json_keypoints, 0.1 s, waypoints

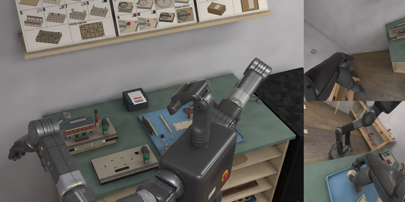R 83 -595 69, 0 0 -100, -12 99 0, 14, tips 15 32 124, 24 61 125, 6 60 125, -10 42 57, -21 40 53. L 379 393 502, 0 0 -100, -100 0 0, 96, tips 15 12 123, 21 -106 124, 4 -106 125, -13 -107 122, -28 -104 102. Base. Camera -453 952 1454, 45 -66 -60, -82 -57 1
{"right": {"points": [83.4, -595.7, 189.4, 85.5, -612.2, 69.4, 81.5, -578.6, 69.4], "thumb": [15.5, 32.0, 124.2], "index": [24.0, 61.4, 125.2], "middle": [6.3, 60.4, 125.3], "ring": [-9.8, 41.7, 56.9], "little": [-21.1, 39.6, 52.8]}, "left": {"points": [379.7, 393.3, 622.4, 321.5, 393.2, 502.5, 437.5, 393.3, 502.3], "thumb": [15.0, 12.0, 123.1], "index": [21.1, -105.6, 124.2], "middle": [4.0, -106.2, 125.3], "ring": [-12.6, -106.9, 121.5], "little": [-28.2, -104.4, 102.2]}, "base": [0.0, 0.0, 0.000]}

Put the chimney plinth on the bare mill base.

{"right": {"points": [137.2, -536.6, 200.2, 140.2, -546.0, 80.2, 134.8, -526.5, 80.2], "thumb": [16.1, 40.5, 122.0], "index": [22.6, 56.8, 123.6], "middle": [6.0, 55.7, 123.5], "ring": [-10.0, 41.1, 57.0], "little": [-21.1, 40.4, 52.2]}, "left": {"points": [379.8, 393.5, 622.3, 321.8, 393.2, 502.3, 437.8, 393.3, 502.3]}}
